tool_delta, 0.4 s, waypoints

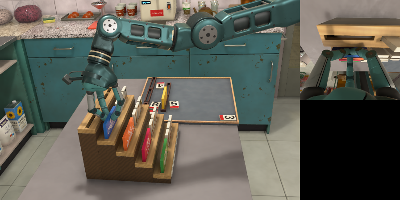R -150 466 818, 8 100 -3, 62 -3 79, 6, tips 0 -9 150, 7 4 150, -14 8 153. Base. Camera 644, -3 46 89, 100 6 0

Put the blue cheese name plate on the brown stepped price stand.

R500500502499501500494t500501499i497498498m509495495 B500500500
